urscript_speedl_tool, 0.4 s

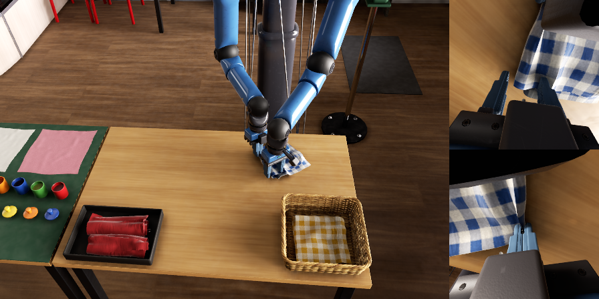R 94 1135 1086, 1 100 -6, -87 -3 -49, 3. L 148 1127 978, -2 100 4, 87 -1 49, 48. Base. Camera 1156, -2 72 70, 100 3 0

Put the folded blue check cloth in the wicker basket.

speedl(in_tool([0.000, 0.000, 0.000, 0.00, 0.00, 0.00]), a=5) # right
rq_move(250) # right
speedl(in_tool([0.000, 0.005, 0.037, -0.02, -0.02, 0.00]), a=5) # left
rq_move(114) # left
set_base([0.000, 0.000, 0.000])
